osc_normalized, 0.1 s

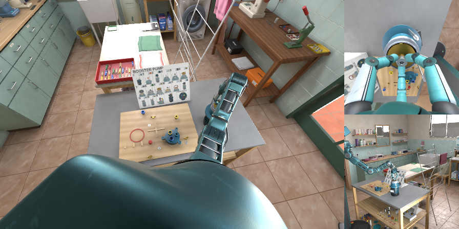R 651 69 247, 0 0 -100, -96 -27 0, 19, tips 0 -18 152, 15 9 152, -16 9 152. Base. Head 34 57. Camera 88 39 866, 45 31 -84, 56 -83 0

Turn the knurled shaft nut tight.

[0.000, 0.000, 0.000, 0.002, -0.001, 0.009, 0.94, 0.000, -0.019, 0.007, 0.031, 0.019, 0.013, -0.031, 0.019, 0.013, 0.000, 0.000, 0.000, 0.000, 0.000]
